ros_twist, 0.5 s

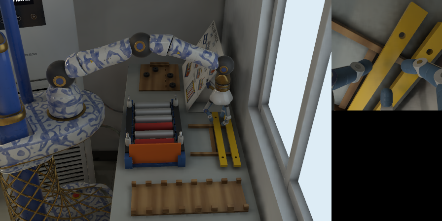R 597 -335 59, 0 1 -100, 87 -50 0, 45, tips 0 -30 146, 26 15 146, -27 15 147. Base. Camera -302 -1437 1071, 41 71 -57, 87 -50 0

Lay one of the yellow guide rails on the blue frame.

twist: {linear: {x: -0.062, y: -0.117, z: -0.026}, angular: {x: -0.01, y: -0.01, z: 0.02}}
gripper: {position: 0.045}
thumb: {thumb_x: 0.000, thumb_y: 0.000, thumb_z: 0.000}
index: {index_x: 0.000, index_y: 0.000, index_z: 0.000}
middle: {middle_x: 0.000, middle_y: 0.000, middle_z: 0.000}
cmd_vel: {linear: {x: 0.000, y: 0.000}, angular: {z: 0.000}}
